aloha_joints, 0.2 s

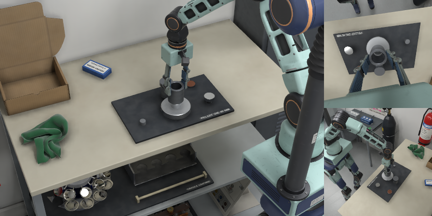R joints 9 41 25 96 -21 47 25, 546 88 124, 0 1 -100, 0 100 1, 57. Torso joints 439. Base. Camera -678 949 1353, 62 -41 -67, -55 -84 0
[0.151, 0.710, 0.434, 1.683, -0.371, 0.829, 0.444, 0.41, 0.439, 0.000, 0.000, 0.000]

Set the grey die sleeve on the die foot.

[0.152, 0.703, 0.435, 1.693, -0.369, 0.824, 0.445, 0.33, 0.439, 0.000, 0.000, 0.000]
